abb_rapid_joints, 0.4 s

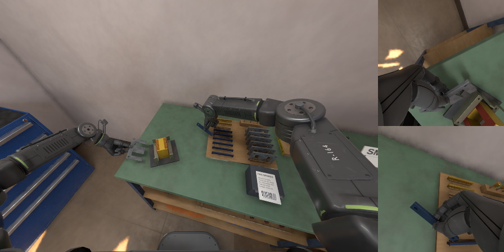R joints 89 19 -112 68 78 -63 99, 627 -93 935, -17 31 -94, 73 -60 -33, 1, tips 13 33 104, 21 46 105, 6 46 105, -9 36 47, -18 35 43. L joints 55 65 -73 81 113 -63 94, 504 302 920, 7 -94 -34, -2 -34 94, 0, tips 13 -32 105, 21 -44 106, 6 -46 105, -9 -36 47, -18 -35 42. Torso joints 790. Base. Head 0 46. Camera 136 2 1461, 69 0 -72, 0 -100 0
T_ROB_R: MoveAbsJ [89.1,18.5,-112.2,67.5,78.4,-63.1,99.0], vmax, fine, tool0;
T_ROB_R: g_MoveTo 0.6;
T_ROB_R: Set_thumb [12.6,32.8,104.1];
T_ROB_R: Set_index [20.6,45.9,105.3];
T_ROB_R: Set_middle [6.0,46.2,105.0];
T_ROB_R: Set_ring [-8.8,35.5,47.0];
T_ROB_R: Set_little [-18.4,35.4,43.0];
T_ROB_L: MoveAbsJ [54.6,65.2,-73.4,80.8,112.7,-62.7,94.1], vmax, fine, tool0;
T_ROB_L: g_MoveTo 0.4;
T_ROB_L: Set_thumb [12.5,-32.0,105.0];
T_ROB_L: Set_index [20.5,-44.0,105.9];
T_ROB_L: Set_middle [6.0,-45.9,104.8];
T_ROB_L: Set_ring [-9.0,-36.1,47.1];
T_ROB_L: Set_little [-18.5,-35.1,42.4];
Set_torso [790.2];
Set_base [0.0,0.0,0.0];
Set_head [0.0,45.8];

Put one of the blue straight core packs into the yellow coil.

T_ROB_R: MoveAbsJ [85.4,13.9,-107.9,66.6,85.0,-67.6,115.2], vmax, fine, tool0;
T_ROB_R: g_MoveTo 0.0;
T_ROB_R: Set_thumb [14.5,46.8,98.5];
T_ROB_R: Set_index [18.5,38.1,102.2];
T_ROB_R: Set_middle [4.9,38.3,101.2];
T_ROB_R: Set_ring [-8.9,35.7,46.7];
T_ROB_R: Set_little [-18.0,35.4,43.1];
T_ROB_L: MoveAbsJ [48.5,65.7,-72.1,81.4,122.7,-59.8,96.3], vmax, fine, tool0;
T_ROB_L: g_MoveTo 0.0;
T_ROB_L: Set_thumb [17.5,-52.0,96.0];
T_ROB_L: Set_index [17.0,-33.1,101.7];
T_ROB_L: Set_middle [4.1,-37.6,100.5];
T_ROB_L: Set_ring [-9.1,-36.4,47.1];
T_ROB_L: Set_little [-18.0,-34.7,42.7];
Set_torso [791.7];
Set_base [0.0,0.1,0.0];
Set_head [0.1,45.8];
